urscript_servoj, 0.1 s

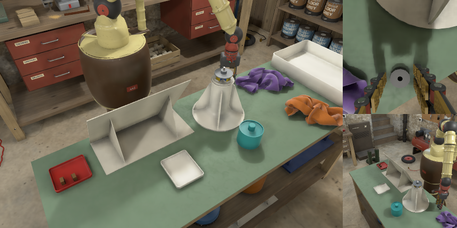R joints -49 34 35 81 0 30 -100, 424 452 803, 0 0 -100, -52 -85 0, 48. Torso joints 257. Camera 1241 -362 1637, -63 36 -68, 51 86 -2
servoj([-0.8539, 0.5881, 0.6026, 1.4177, -0.0011, 0.5287, -1.7368])
rq_move(163)
set_torso([0.257])

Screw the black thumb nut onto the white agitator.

servoj([-0.8553, 0.5895, 0.6017, 1.4161, -0.0010, 0.5315, -1.7355])
rq_move(240)
